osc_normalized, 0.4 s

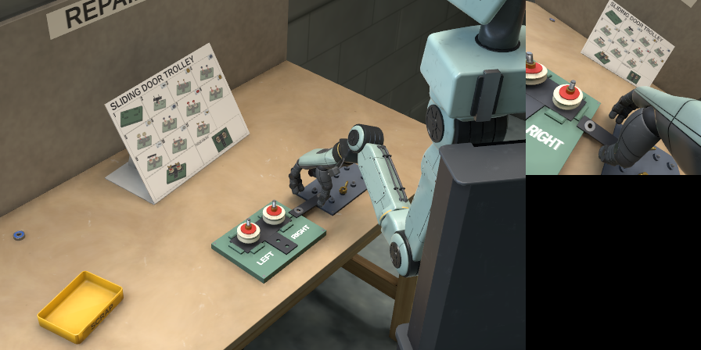R 581 149 53, -2 9 -100, 79 62 4, 59, tips 19 18 149, 30 96 150, 8 95 150, -13 50 75. Base. Camera -1002 543 1390, 78 -13 -62, -16 -99 1

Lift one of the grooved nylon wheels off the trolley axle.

[-0.208, 0.323, 0.347, -0.038, -0.027, -0.003, -0.13, 0.000, 0.000, 0.000, 0.000, -0.007, 0.002, 0.000, 0.000, 0.000, 0.000, -0.008, 0.009, 0.000, 0.000, 0.000]
